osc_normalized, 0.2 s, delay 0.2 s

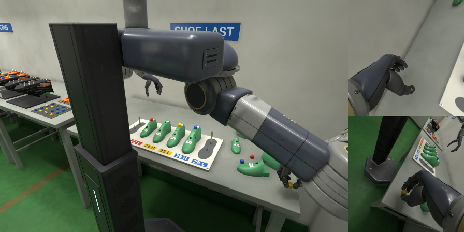R 275 -433 74, 1 0 -100, -25 97 -1, 9, tips 15 35 124, 22 58 126, 4 59 125, -13 52 121, -28 54 109. L 421 381 156, 0 0 -100, -94 34 0, 60, tips 15 -9 125, 21 -84 125, 4 -84 125, -12 -85 122, -28 -87 109. Base. Camera -311 -438 545, 67 59 -45, 66 -75 0

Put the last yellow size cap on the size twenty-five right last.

[0.018, 0.316, 0.079, 0.000, 0.000, 0.000, 1.00, 0.000, 0.000, 0.000, 0.000, 0.000, 0.000, 0.000, 0.000, 0.000, 0.000, 0.000, 0.000, 0.000, 0.000, 0.000, 0.000, 0.000, 0.000, 0.000, 0.000, 0.000, -0.26, 0.000, 0.000, 0.000, 0.000, 0.000, 0.000, 0.000, 0.000, 0.000, 0.000, 0.000, 0.000, 0.000, 0.000, 0.000, 0.000, 0.000, 0.000]
